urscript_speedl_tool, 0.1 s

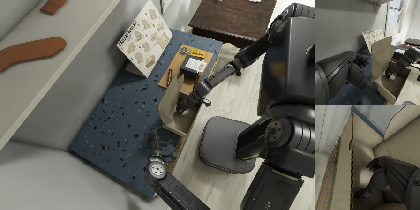R 43 945 372, -4 100 6, -89 -1 -46, 69, tips 11 -3 104, 18 80 105, 3 78 105, -10 81 102, -23 81 89. L -67 715 170, 43 77 47, 62 13 -78, 58, tips 12 -4 105, 17 -75 106, 3 -75 105, -10 -75 102, -23 -75 92. Base. Camera 1759, -13 91 40, 99 14 0

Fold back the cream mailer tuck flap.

speedl(in_tool([0.000, 0.000, 0.000, 0.00, 0.00, 0.00]), a=5) # right
rq_move(41) # right
set_thumb([0.000, 0.000, 0.000]) # right
set_index([0.000, 0.000, 0.000]) # right
set_middle([0.000, 0.000, 0.000]) # right
set_ring([0.000, 0.000, 0.000]) # right
set_little([0.000, 0.000, 0.000]) # right
speedl(in_tool([0.097, -0.027, -0.038, 0.08, -0.53, 0.42]), a=5) # left
rq_move(65) # left
set_thumb([0.000, 0.000, 0.000]) # left
set_index([0.000, 0.000, 0.000]) # left
set_middle([0.000, 0.000, 0.000]) # left
set_ring([0.000, 0.000, 0.000]) # left
set_little([-0.002, -0.010, -0.006]) # left
set_base([0.000, 0.000, 0.00])
